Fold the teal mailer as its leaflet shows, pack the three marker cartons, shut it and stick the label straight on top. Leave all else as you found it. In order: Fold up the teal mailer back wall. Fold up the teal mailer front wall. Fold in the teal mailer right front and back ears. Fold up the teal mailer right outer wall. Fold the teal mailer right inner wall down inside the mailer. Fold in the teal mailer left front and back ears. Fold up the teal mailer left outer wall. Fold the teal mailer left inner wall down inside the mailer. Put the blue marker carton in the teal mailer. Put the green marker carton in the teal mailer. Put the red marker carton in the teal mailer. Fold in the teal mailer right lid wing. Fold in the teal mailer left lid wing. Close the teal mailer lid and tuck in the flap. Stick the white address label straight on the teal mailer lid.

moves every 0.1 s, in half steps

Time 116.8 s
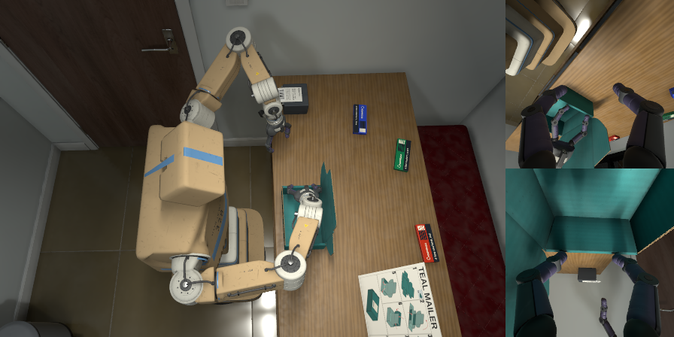C567 R544853381497578562400499497070t500456646i500543647e524779289 L522834421515598486569500572072t500545646i500456647e486756476

R496480496
R496478499
Ri500500499
hold
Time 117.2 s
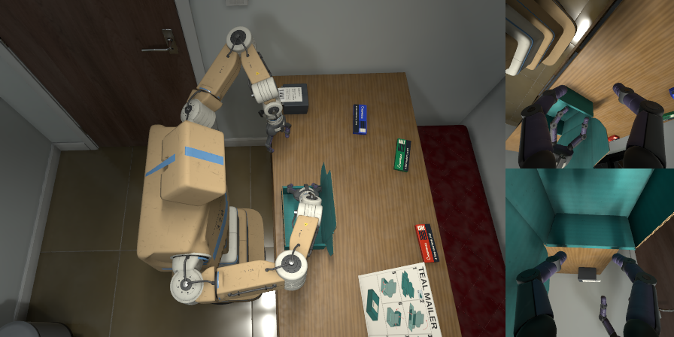C567 R544851381498579561400500497072t500455646i500544648e524777288 L522834421515598486569500573072t500545646i500456647e486756476

hold
hold
R490478459493524501500t500495500i500505500e504470467
R482460418486546503500t500494500i500507500
R476456398483558503500t500491500i500509500
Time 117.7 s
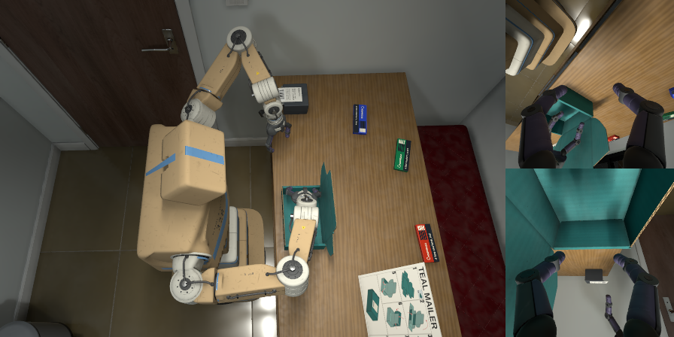C567 R543847373507582557401500513079t500452647i500547647e525772281 L522834421515598486569500572072t500545646i500456647e486755476

R475466397483558506500t500495499
R475474397483558509500t500492499i500509499
R476482401482558510500t500496500i500505500
R476484398482560513500t500490500i500510499e490454485
